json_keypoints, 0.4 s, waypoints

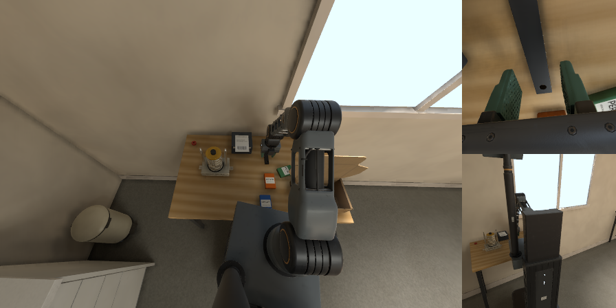R 513 87 40, -1 0 -100, 20 -98 0, 48. Base. Head 13 58. Camera 7 182 782, 52 12 -85, 23 -97 0
{"arm": {"points": [513.5, 86.9, 160.3, 506.0, 119.8, 40.3, 519.8, 53.5, 40.3]}, "base": [0.0, 0.0, 0.000], "head": [0.228, 1.007]}

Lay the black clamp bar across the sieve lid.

{"arm": {"points": [524.3, 89.3, 149.5, 518.2, 115.4, 29.4, 529.2, 62.8, 29.5]}, "head": [0.220, 1.006]}
